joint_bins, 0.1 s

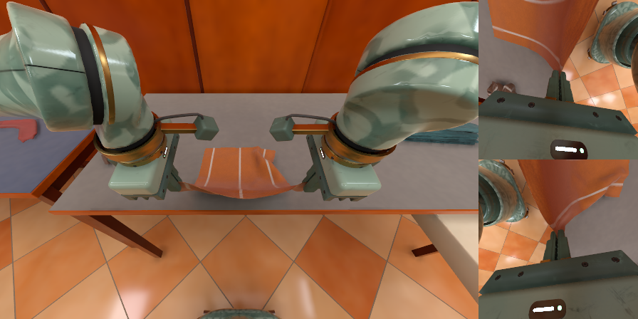R joints 152 38 -113 138 -94 83 157, 385 -136 958, 18 1 -98, 98 -1 18, 2. L joints 119 38 -79 136 141 -120 51, 387 124 959, 18 0 -98, -98 -1 -18, 2. Torso joints 186. Base. Head 0 48. Camera 216 0 1216, 67 0 -74, 0 -100 0

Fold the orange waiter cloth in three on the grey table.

128 128 129 129 128 128 129 1 127 128 129 129 129 127 130 0 128 128 128 128 128 128
